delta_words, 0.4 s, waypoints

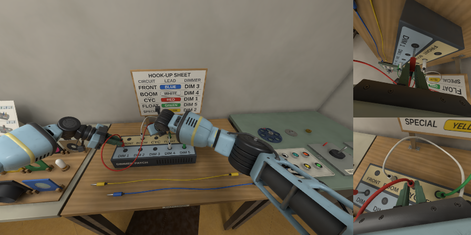R -118 463 485, -35 79 51, 83 0 56, 15. L -286 453 401, 74 64 21, -26 -1 96, 14. Base. Camera 600, 0 60 80, 100 0 0

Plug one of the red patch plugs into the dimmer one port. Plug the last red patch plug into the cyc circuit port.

R right 1 down 15 away 2 tipaway 0 close 15 L right 1 down 14 near 1 close 14 B500500500
